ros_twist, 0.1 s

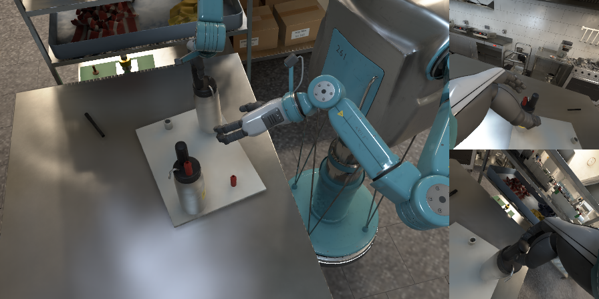R 449 -258 1094, 0 0 -100, -16 -99 0, 18, tips 15 29 124, 23 65 126, 6 59 124. L 494 34 1202, 29 -73 -62, -93 -36 0, 70, tips 15 -4 124, 21 -89 125, 4 -89 125. Base. Camera 758 554 1888, -25 -53 -81, -89 46 -3

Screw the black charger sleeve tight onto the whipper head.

right_twist: {linear: {x: 0.000, y: 0.000, z: 0.000}, angular: {x: 0.00, y: 0.00, z: 0.00}}
right_gripper: {position: 0.019}
right_thumb: {thumb_x: -0.001, thumb_y: -0.029, thumb_z: 0.006}
right_index: {index_x: 0.001, index_y: 0.031, index_z: 0.006}
right_middle: {middle_x: -0.001, middle_y: 0.015, middle_z: 0.000}
left_twist: {linear: {x: 0.000, y: 0.000, z: 0.000}, angular: {x: 0.00, y: 0.00, z: 0.00}}
left_gripper: {position: 0.070}
left_thumb: {thumb_x: 0.000, thumb_y: 0.000, thumb_z: 0.000}
left_index: {index_x: 0.000, index_y: 0.000, index_z: 0.000}
left_middle: {middle_x: 0.000, middle_y: 0.000, middle_z: 0.000}
cmd_vel: {linear: {x: 0.000, y: 0.000}, angular: {z: 0.00}}
